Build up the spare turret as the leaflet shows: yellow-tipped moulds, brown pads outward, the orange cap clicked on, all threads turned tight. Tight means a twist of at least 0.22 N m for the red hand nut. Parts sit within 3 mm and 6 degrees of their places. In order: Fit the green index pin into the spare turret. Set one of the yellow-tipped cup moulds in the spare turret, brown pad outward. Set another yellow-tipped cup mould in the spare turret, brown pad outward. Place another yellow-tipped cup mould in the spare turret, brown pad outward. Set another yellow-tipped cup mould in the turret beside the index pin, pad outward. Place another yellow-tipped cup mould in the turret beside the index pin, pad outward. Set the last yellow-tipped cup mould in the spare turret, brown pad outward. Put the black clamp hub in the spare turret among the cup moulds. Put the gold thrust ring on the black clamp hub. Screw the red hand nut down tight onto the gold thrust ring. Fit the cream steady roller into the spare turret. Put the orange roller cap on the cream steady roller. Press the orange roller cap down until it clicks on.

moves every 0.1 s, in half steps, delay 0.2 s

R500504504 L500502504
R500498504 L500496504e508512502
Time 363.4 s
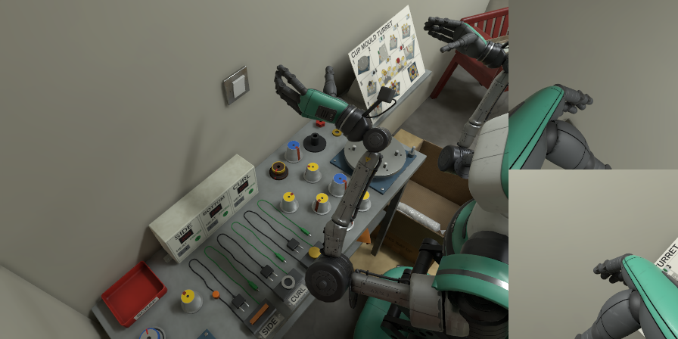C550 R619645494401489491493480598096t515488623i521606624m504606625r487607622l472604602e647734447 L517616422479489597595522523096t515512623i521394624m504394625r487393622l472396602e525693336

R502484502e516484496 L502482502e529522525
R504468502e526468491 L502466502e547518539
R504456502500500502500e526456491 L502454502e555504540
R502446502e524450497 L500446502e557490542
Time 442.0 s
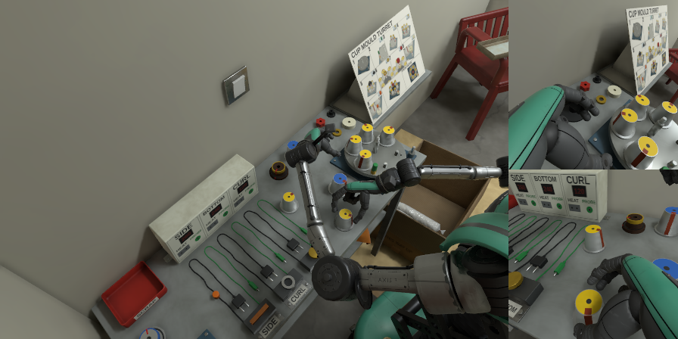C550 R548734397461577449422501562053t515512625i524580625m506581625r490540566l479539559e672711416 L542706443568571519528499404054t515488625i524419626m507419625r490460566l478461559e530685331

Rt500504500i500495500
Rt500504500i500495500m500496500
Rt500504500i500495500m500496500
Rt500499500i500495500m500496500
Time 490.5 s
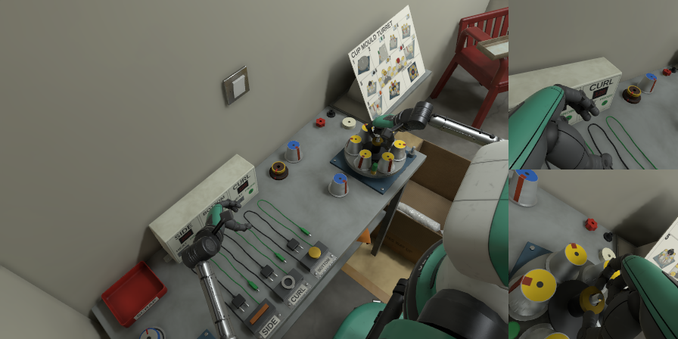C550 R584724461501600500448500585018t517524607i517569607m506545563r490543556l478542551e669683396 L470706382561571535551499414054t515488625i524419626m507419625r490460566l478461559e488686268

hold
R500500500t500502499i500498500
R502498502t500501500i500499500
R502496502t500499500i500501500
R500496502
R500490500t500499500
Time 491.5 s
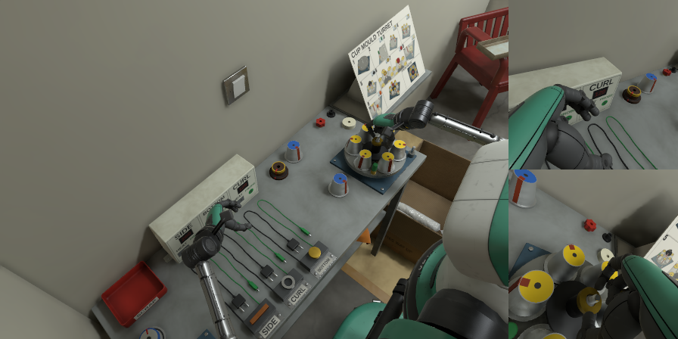C550 R584722461500600500448500585020t517522607i517570608m506545563r490543556l478542551e669683397 L470706382561571535551499414054t515488625i524419626m507419625r490460566l478461559e488686268

R500478500m500499507r500498506e498488510
R500488500t500498502m500500505r500500504
R500494500m500501504r500501503l500500502
Rt500499501r500500502l500500502
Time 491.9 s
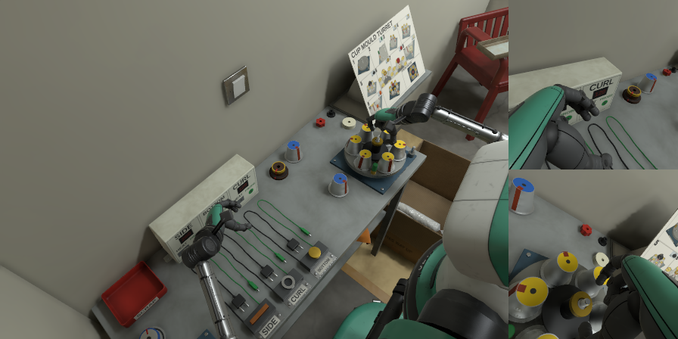C550 R584716461500600500448500585036t515511613i515583614m506543570r490540561l479540556e669682398 L470706382561571535551499414054t515488625i524419626m507419625r490460566l478461559e488686268

Rr500500502
hold
Rt500498503i499503504
R500500500t502492507i499511508r500500501
Rt501485509i500518509
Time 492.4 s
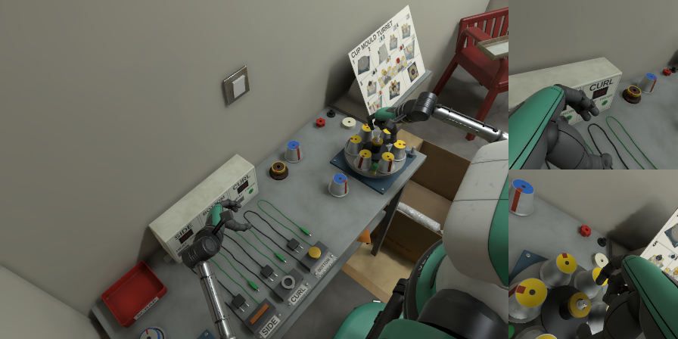C550 R584715461501600500448500585038t515510614i515583615m506544574r490541565l479540559e669681398 L470706382561571535551499414054t515488625i524419626m507419625r490460566l478461559e488686268

Rt497482506i501518505
Rt499487503i501510501
Rt501493500l500499501
Rt501497499
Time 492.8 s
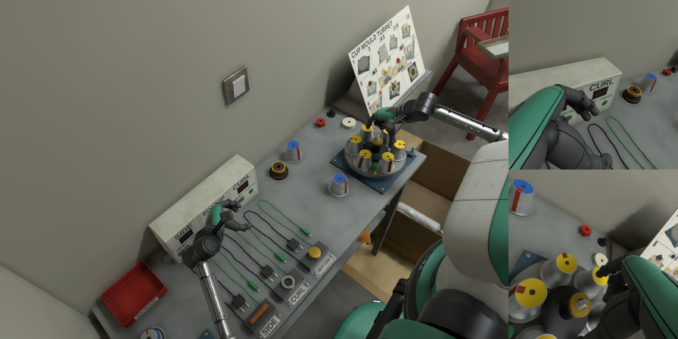C550 R584715461501600500448500585067t514492624i515605624m506544574r490540566l479540559e669681398 L470706382561571535551499414054t515488625i524419626m507419625r490460566l478461559e488686268

hold
R500498500t499502501i500497501
R500488500500502500500t499508501i500492501
R498478502500504500500t500514501i500488501
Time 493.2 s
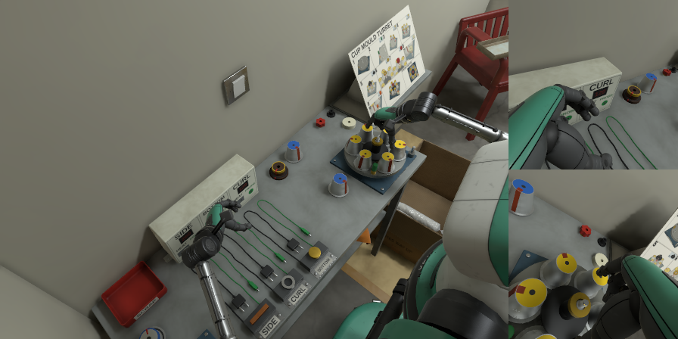C550 R584715461501600500448500585071t515488623i515605624m506544574r490540566l478539560e669681398 L470706382561571535551499414054t515488625i524419626m507419625r490460566l478461559e488686268

R492472508498508504500t500514501i500488501
R485474516496516508500t500512500i500488500
R475478531494522512500t500505500i500498500
R465482541492528514500t500505500i500495500m500500499r500500499l501501499
